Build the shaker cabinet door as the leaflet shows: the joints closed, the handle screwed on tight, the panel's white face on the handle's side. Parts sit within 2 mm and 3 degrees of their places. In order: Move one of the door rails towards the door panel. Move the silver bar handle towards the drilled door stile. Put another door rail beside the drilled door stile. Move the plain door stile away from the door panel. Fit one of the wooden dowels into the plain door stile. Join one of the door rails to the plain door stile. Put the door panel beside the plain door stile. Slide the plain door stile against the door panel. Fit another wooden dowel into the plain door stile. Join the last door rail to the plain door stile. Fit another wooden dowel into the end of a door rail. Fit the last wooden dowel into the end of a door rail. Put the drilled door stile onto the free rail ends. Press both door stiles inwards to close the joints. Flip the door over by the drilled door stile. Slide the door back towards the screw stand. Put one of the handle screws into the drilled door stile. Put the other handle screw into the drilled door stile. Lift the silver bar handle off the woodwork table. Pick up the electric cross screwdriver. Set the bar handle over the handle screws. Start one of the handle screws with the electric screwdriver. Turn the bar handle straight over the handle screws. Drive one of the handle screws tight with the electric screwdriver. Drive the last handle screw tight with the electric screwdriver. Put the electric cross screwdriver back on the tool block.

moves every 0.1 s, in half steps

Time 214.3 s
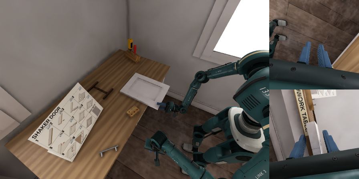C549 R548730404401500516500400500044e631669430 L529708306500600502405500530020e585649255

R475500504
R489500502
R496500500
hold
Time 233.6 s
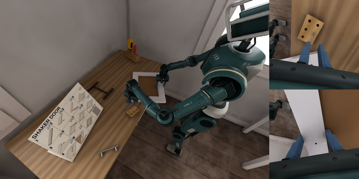C549 R564728457500600501400500506057e633676489 L497708393501600501414500551020e540648331

R494506436499542502500
R489506438499542502500
R484506441499542502500
R480506444499540502500
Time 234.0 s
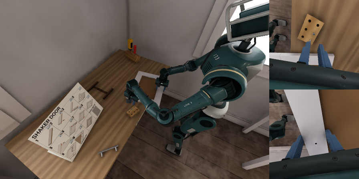C549 R561728444501600501407500536057e629679477 L497708393501600501414500551020e540648331

R484506456499532502500e485506465
R490506471499522502500
R494506487499512502500
hold
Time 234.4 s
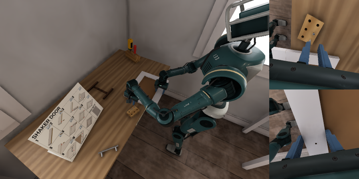C549 R559728439501600501412500547057e626680472 L497708393501600501414500551020e540649331

hold
R499506502499502502518
hold
hold
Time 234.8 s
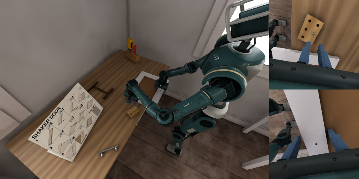C549 R559728439500600500412500548074e626680472 L497708393501600502414500551020e540649331

hold
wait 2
R499498502
R499466502
R499428502
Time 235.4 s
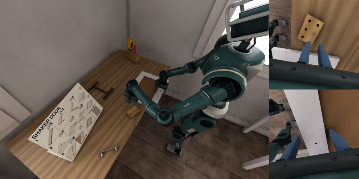C549 R559726439500600500412500548075e626680472 L497708393501600501414500551020e540649331

R504408508
R509412522
R523424558503494499500e501484548
R540436594505490498500e516472589
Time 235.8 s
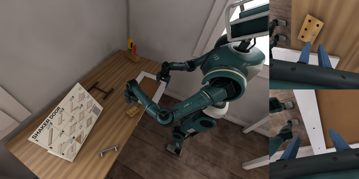C549 R562708444499600501412499547075e625678477 L497708393501600502414500551020e540649331

R548446616508488496500e529458616
R552456624508488496500e541450618
R552460624508486496500e552438618
R553460627508486496500e559416622
